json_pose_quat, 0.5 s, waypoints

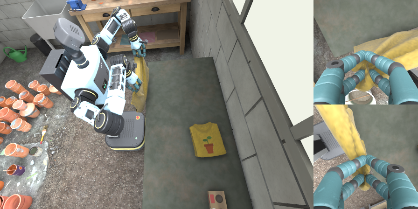R 329 -79 1082, 16 0 -99, 92 -37 15, 0, tips 18 -4 131, 19 5 133, -19 6 130, -19 -10 130. L 343 210 1079, 15 0 -99, -36 -93 -6, 0, tips 19 3 130, 19 -5 132, -19 -6 130, -19 12 130. Base. Camera 535 -618 1805, -10 50 -86, 99 0 -11
{"right": {"position": [0.329, -0.079, 1.082], "rotation": [0.045, 0.825, 0.560, 0.065], "gripper": 0.000, "thumb": [0.018, -0.004, 0.131], "index": [0.019, 0.005, 0.133], "middle": [-0.019, 0.006, 0.130], "ring": [-0.019, -0.010, 0.130]}, "left": {"position": [0.343, 0.210, 1.079], "rotation": [0.015, -0.980, 0.185, -0.076], "gripper": 0.000, "thumb": [0.019, 0.003, 0.130], "index": [0.019, -0.005, 0.132], "middle": [-0.019, -0.006, 0.130], "ring": [-0.019, 0.012, 0.130]}, "base": [0.000, 0.000, 0.000]}

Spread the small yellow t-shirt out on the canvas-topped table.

{"right": {"position": [0.369, -0.079, 1.049], "rotation": [0.061, 0.823, 0.559, 0.086], "thumb": [0.018, 0.025, 0.110], "index": [0.019, -0.038, 0.094], "middle": [-0.019, -0.030, 0.099], "ring": [-0.019, 0.030, 0.100]}, "left": {"position": [0.386, 0.210, 1.050], "rotation": [0.019, -0.977, 0.183, -0.109], "thumb": [0.019, -0.024, 0.110], "index": [0.019, 0.037, 0.095], "middle": [-0.019, 0.032, 0.099], "ring": [-0.019, -0.028, 0.101]}}
